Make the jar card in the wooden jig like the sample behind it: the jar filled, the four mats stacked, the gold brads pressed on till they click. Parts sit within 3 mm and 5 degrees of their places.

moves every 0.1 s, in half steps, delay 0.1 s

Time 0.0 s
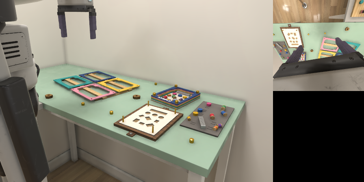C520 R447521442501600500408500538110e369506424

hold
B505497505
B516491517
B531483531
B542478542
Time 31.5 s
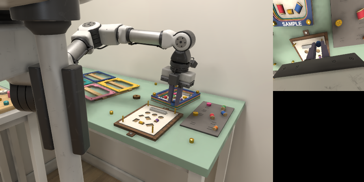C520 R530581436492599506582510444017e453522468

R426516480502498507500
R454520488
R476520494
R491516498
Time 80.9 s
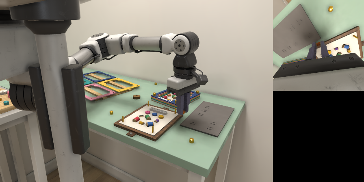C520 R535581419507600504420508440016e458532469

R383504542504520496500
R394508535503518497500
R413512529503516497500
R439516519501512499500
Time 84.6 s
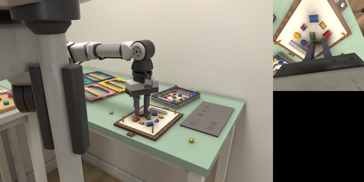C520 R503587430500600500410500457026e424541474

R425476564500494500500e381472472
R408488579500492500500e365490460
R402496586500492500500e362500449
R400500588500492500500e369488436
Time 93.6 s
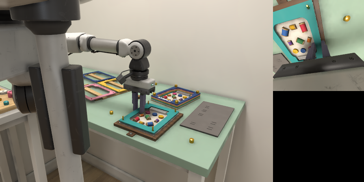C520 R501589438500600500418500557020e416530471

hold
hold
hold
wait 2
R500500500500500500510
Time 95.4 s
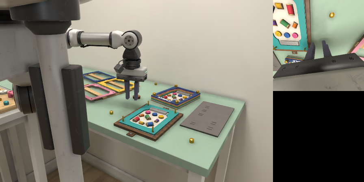C520 R494582452500600500405500532025e402527467

R449500605500440500500
R449500605500440500500
R449500605500440500500
R448500604500438500500
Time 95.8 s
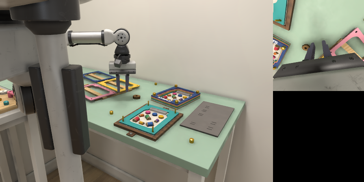C520 R483582473501600500400501490025e392528462

R448502604501438501500
R453502595501446501500
R462504579500456500500
R473506556500466500500
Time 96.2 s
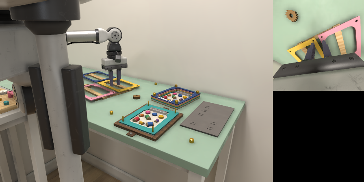C520 R471582496500600500416500446025e388527460

R482508538500476500500
R490508523501488501500
R495506512
R500504503
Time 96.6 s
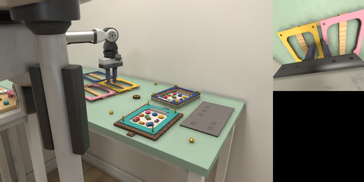C520 R467584505500600499427500432025e388528460

R500502500500500500500
hold
hold
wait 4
R501506501
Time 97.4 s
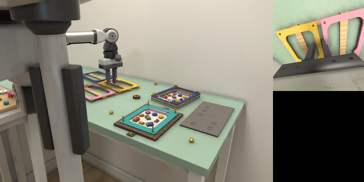C520 R467584506500600500427500432025e388528460

R500518503500498500500
R499526504
R500528503
R501522501
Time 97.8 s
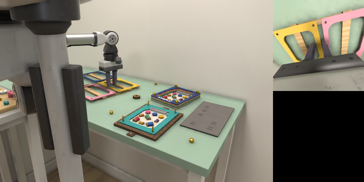C520 R467588506500600500428500431025e388530461

R500516500
R500510500
hold
R500500500
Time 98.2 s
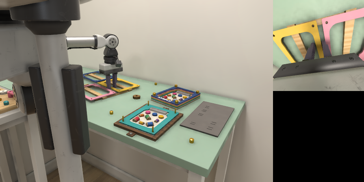C520 R467591506500600500428500431025e388531461

hold
hold
R500500500500500500485
hold
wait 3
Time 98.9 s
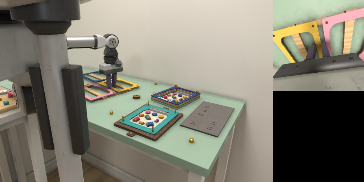C520 R467591506500600500428500431020e388531461

hold
R500498500500500500492
R500486500
R501470496500502500500
R509458476501514499500
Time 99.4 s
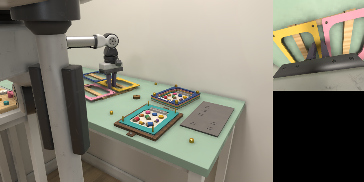C520 R467590506500600500428500431017e388531461

R518454448500528500500
R529464415500542500500
R540478395500554500500
R543494382500560500500
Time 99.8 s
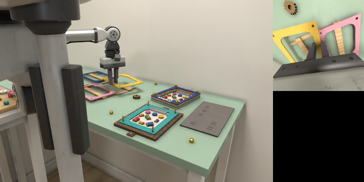C520 R471581494500600500414500448017e387527459

R545498381500562500500
R545500381500562500500
R545500381499562501500
R543502379497562500500
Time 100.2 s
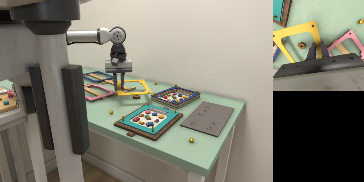C520 R480581471500600501401500489017e389526460

R543500379499562499500
R545502381499560499500
R543502385500558500500
R537502401499552501500
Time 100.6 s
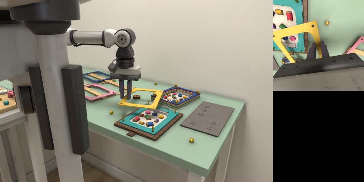C520 R489581446500600500405500531017e398527465

R529502421500540500500
R520504445499528499500
R514506464499518499500
R508506483499510499500
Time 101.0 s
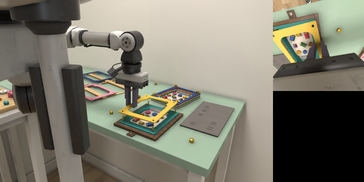C520 R494581432500600500416500554017e411526469

R504506493500504500500
hold
hold
hold
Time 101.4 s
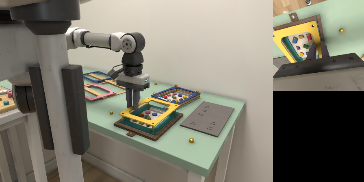C520 R495582430500600500418500557017e413526469

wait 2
R499506501
R499512501
R500516500
R500518500
R500520500
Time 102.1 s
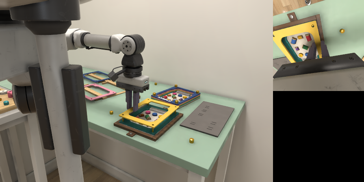C520 R495584430500600500418500557017e413527470

R500522500e500502500
R501518499
R500512500
hold
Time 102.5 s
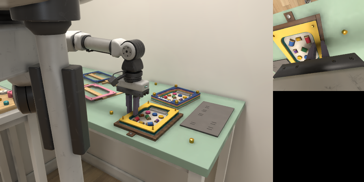C520 R495589430500600500418500557017e413528470

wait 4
R500502500500500500510
R500502500500500500506
hold
hold
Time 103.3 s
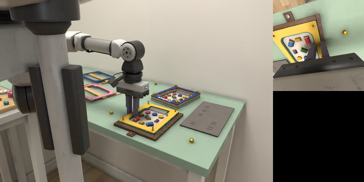C520 R495589430500600500418500557017e413528470

hold
hold
R500494500
R500480500500498500500
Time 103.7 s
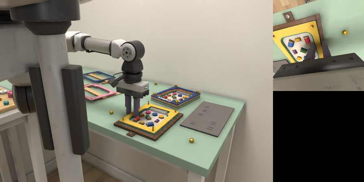C520 R495589430500600500418500557023e413528470

R489468512500490500500
R469466534500478500500
R446474556500464500500
R427486574500450500500
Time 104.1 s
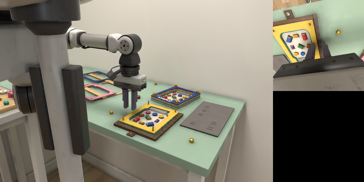C520 R491583434500600500412500548023e408526468

R416496583500442500500
R411500584499440501500
R408500582499440501500
R407500580500440500500
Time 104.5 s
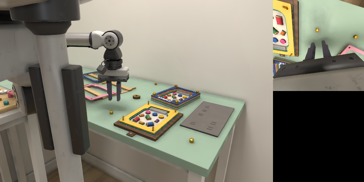C520 R476582449501600500401501516023e386528459

R406500579501438501500
R404500577501438501500
R405500576501440501500
R405500576500440500500
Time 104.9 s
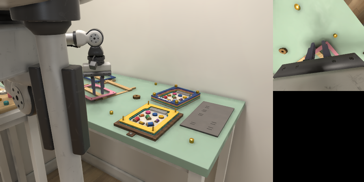C520 R457582465500600500404500474023e369529445

R414502570500446500500
R429504557500456500500
R448504542501468501500
R464506530501476501500
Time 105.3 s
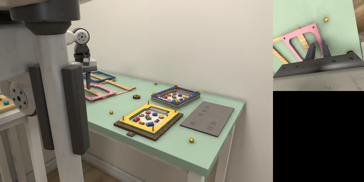C520 R439583480501600500422500438023e360531435

R480508519501486501500
R492508509500494500500
R499506501
hold
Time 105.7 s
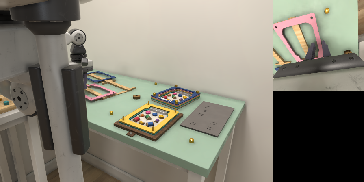C520 R435584483500600500428500431023e359531433

hold
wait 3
R500512500
R499522501
R499530501
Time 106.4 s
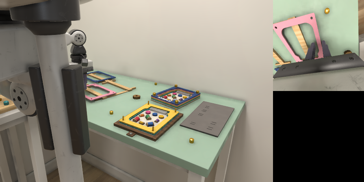C520 R435585483500600500428500431023e359531433

R499526501
R500520500
R501512501
hold
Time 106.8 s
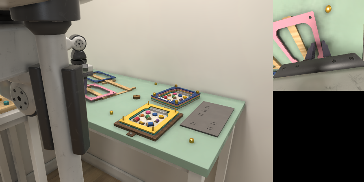C520 R435590483500600500428500431023e358534433

hold
hold
R499500499500502500485
hold
R500500500
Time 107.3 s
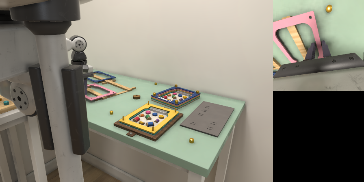C520 R435591483500600500427500431023e358534434

hold
hold
hold
R500492500
R500478500
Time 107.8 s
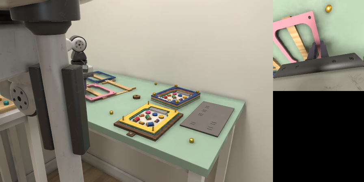C520 R435591483500600500427500432014e358534434

R511464491500506500500
R530454476500518500500
R556460457500534500500
R578472439500550500500
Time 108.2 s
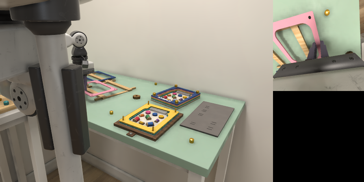C520 R437585481500600500424500435014e359531434

R591486428500558500500
R596494425500560500500
R597500424500560500500
R599500425500562500500
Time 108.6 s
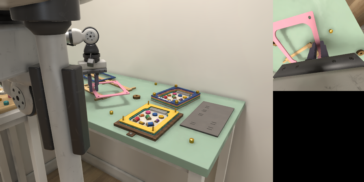C520 R454581468500600500405500468014e367529443

R599500425500562500500e583486569
R599500425499562499500
R597502424499560499500
R597502424499560499500
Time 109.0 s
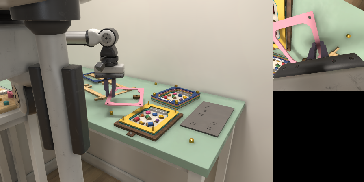C520 R472581455500600501400500505014e384527457

R588500431500556500500
R574500443500546500500
R554502460499532499500
R537506472499522499500
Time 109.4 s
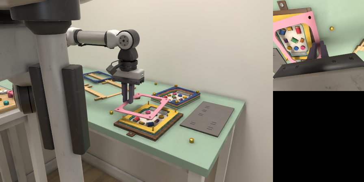C520 R492581439499600501412499547014e406525467

R522506482499514499500
R511506491
R504504498500502500500
hold
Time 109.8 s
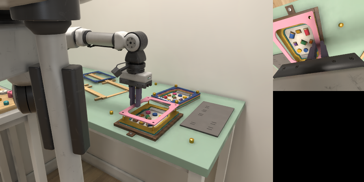C520 R497582434500600500418500557014e414526470

hold
R499500501
hold
hold
hold
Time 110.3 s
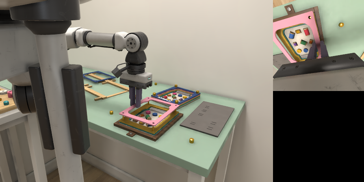C520 R497582434500600500418500557014e414526470

R500504500
R500510500
R500514500
R500516500
R500516500
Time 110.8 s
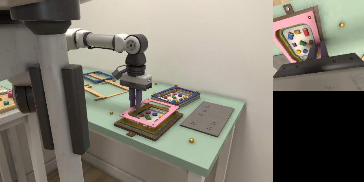C520 R497584434500600500418500557014e414527470

R500516500
R500514500
R500510500
hold
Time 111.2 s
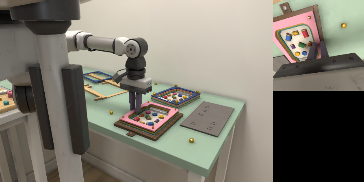C520 R497587434500600500418500557014e414528470

R500502500
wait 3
R500500500500502500510
R500500500500502500505
hold
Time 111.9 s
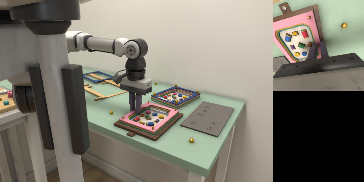C520 R497588434500600500418500557014e414529470

hold
hold
hold
R499492501500498500500
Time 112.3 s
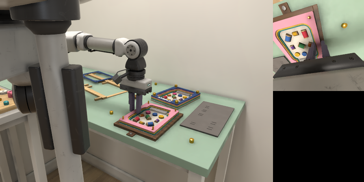C520 R497588434500600500418500558019e414529470

R496478504
R487470520500492500500
R471474546500484500500
R452484578500474500500
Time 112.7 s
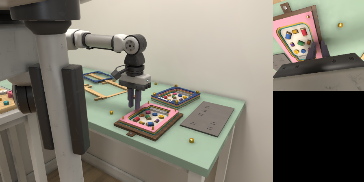C520 R496584437500600500416500554019e412527470

R438492600500464500500
R431496613500460500500
R428498616500460500500
R427500618500460500500
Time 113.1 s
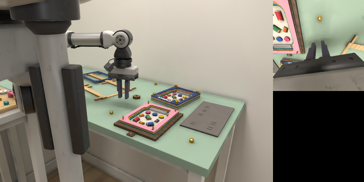C520 R483582457500600499405500533019e395529464

R427500618501458501500
R427500618501458501500
R428500616501460501500
R428500616500460500500
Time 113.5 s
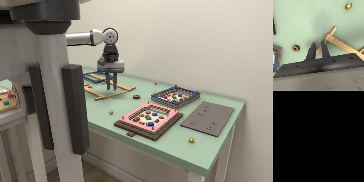C520 R469582481500600499400500504019e382531457

R428500616500458500500
R430500617503458500500
R430500617503460500500
R428500619501460501500
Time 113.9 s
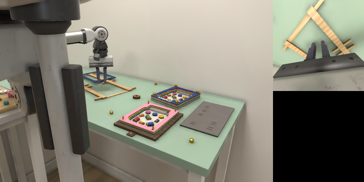C520 R454582505500600500403500476019e378532455

R428500619500458500500
R430502617500458500500
R431502619501460501500
R436502607501464501500
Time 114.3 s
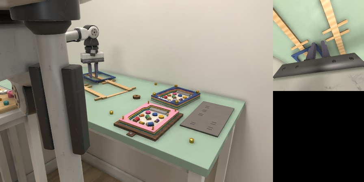C520 R441582525501600499412500452019e382533457

R450502590501470501500
R463506567503476500500
R476508546503484500500
R487508529501492501500
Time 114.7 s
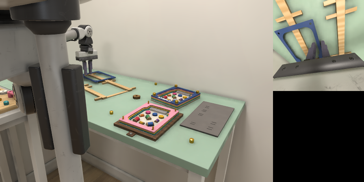C520 R430583543500600499425500434019e390534463

R496506513
R502506504
hold
hold
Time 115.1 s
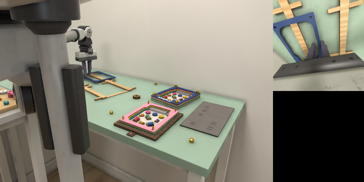C520 R428584547500600500427500432019e393535464

hold
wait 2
R501510499500498500500
R503522497
R501528499
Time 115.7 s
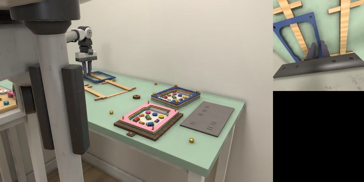C520 R428586547500600500428500431019e392535464

R500526500
R500518500
R500512500
hold
